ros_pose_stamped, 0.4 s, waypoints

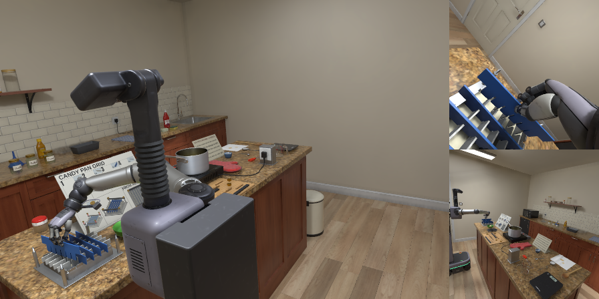R 565 8 112, 2 15 -99, -4 99 15, 0, tips 12 35 104, 21 44 105, 5 45 105, -9 36 47. Base. Camera -480 450 657, 56 -79 -26, -82 -56 -8
pose: {position: {x: 0.5648, y: 0.0076, z: 0.1117}, orientation: {x: -0.017, y: 0.997, z: 0.075, w: 0.014}}
gripper: {position: 0.0000}
thumb: {thumb_x: 0.0118, thumb_y: 0.0349, thumb_z: 0.1042}
index: {index_x: 0.0215, index_y: 0.0437, index_z: 0.1048}
middle: {middle_x: 0.0053, middle_y: 0.0448, middle_z: 0.1050}
ring: {ring_x: -0.0091, ring_y: 0.0365, ring_z: 0.0472}
base: {forward: 0.0000, left: 0.0000, turn_left: 0.000}

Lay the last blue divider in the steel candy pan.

pose: {position: {x: 0.5649, y: 0.0080, z: 0.1014}, orientation: {x: -0.017, y: 0.997, z: 0.075, w: 0.014}}
thumb: {thumb_x: 0.0153, thumb_y: 0.0654, thumb_z: 0.0870}
index: {index_x: 0.0173, index_y: 0.0329, index_z: 0.0994}
middle: {middle_x: 0.0040, middle_y: 0.0287, middle_z: 0.0948}
ring: {ring_x: -0.0086, ring_y: 0.0360, ring_z: 0.0472}
base: {forward: -0.0001, left: 0.0001, turn_left: 0.000}
